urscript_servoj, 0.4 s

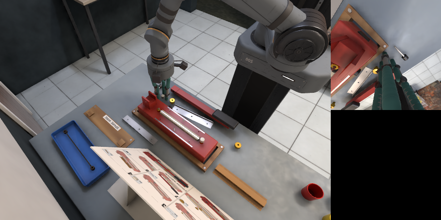R joints -29 98 55 102 -7 27 -76, 332 -273 18, 0 1 -100, 0 -100 -1, 27. Torso joints 782. Base. Camera 724 129 665, -42 -42 -80, -68 74 -3
servoj([-0.5140, 1.7175, 0.9635, 1.7838, -0.1164, 0.4677, -1.3200])
rq_move(202)
set_torso([0.782])
set_base([0.000, 0.000, 0.0000])

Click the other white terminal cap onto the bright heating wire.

rq_move(242)
